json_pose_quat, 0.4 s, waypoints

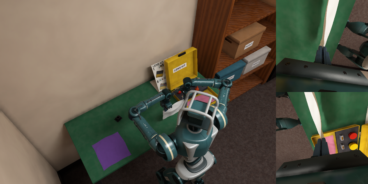R 392 -232 206, 1 -1 -100, 100 -2 1, 2. L 392 -33 197, 0 1 -100, -100 1 0, 2. Base. Camera -501 627 1764, 58 -28 -77, -50 -86 -7
{"right": {"position": [0.392, -0.232, 0.206], "rotation": [0.005, 0.712, 0.702, 0.000], "gripper": 0.002}, "left": {"position": [0.392, -0.033, 0.197], "rotation": [0.005, -0.705, 0.709, 0.004], "gripper": 0.002}, "base": [0.000, 0.000, 0.000]}

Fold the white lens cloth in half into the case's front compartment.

{"right": {"rotation": [0.006, 0.710, 0.704, 0.003], "gripper": 0.001}, "left": {"position": [0.393, -0.033, 0.196], "rotation": [0.005, -0.704, 0.710, 0.008]}, "base": [-0.001, -0.069, 0.002]}
